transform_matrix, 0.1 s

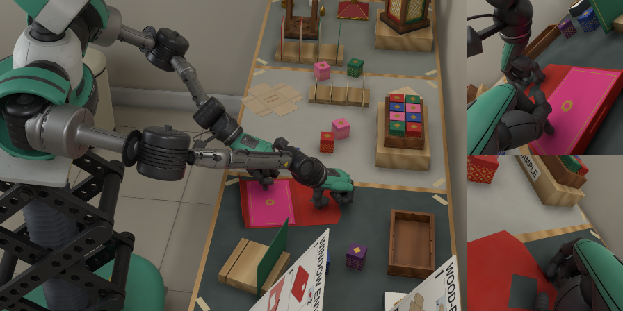R 693 -109 -2, 6 2 -100, 87 49 7, 12, tips 17 28 107, 17 67 109, 6 44 75, -10 41 66, -22 39 59. L 530 -59 14, 23 -12 -97, -88 41 -26, 0, tips 36 -82 88, 17 -50 125, 6 -44 74, -10 -40 66, -22 -38 60. Base. Camera 506 -1488 1262, -3 78 -63, 100 2 -2
right matrix: -0.487 0.871 0.063 0.693 0.873 0.486 0.025 -0.109 -0.009 0.067 -0.998 -0.002; gripper: 0.012; thumb: 0.017 0.028 0.107; index: 0.017 0.067 0.109; middle: 0.006 0.044 0.075; ring: -0.010 0.041 0.066; little: -0.022 0.039 0.059
left matrix: -0.423 -0.876 0.232 0.530 -0.906 0.407 -0.117 -0.059 0.008 -0.260 -0.966 0.014; gripper: 0.000; thumb: 0.036 -0.082 0.088; index: 0.017 -0.050 0.125; middle: 0.006 -0.044 0.074; ring: -0.010 -0.040 0.066; little: -0.022 -0.038 0.060
base: 0.000 0.000 0.000

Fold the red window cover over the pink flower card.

right matrix: -0.487 0.874 -0.001 0.692 0.873 0.487 0.020 -0.109 0.018 0.009 -1.000 -0.006; gripper: 0.014; thumb: 0.018 0.027 0.107; index: 0.017 0.068 0.109; middle: 0.006 0.044 0.074; ring: -0.010 0.041 0.065; little: -0.021 0.039 0.058
left matrix: -0.422 -0.881 0.213 0.529 -0.907 0.409 -0.104 -0.057 0.004 -0.237 -0.971 0.001; thumb: 0.035 -0.083 0.087; index: 0.017 -0.045 0.124; little: -0.022 -0.038 0.061
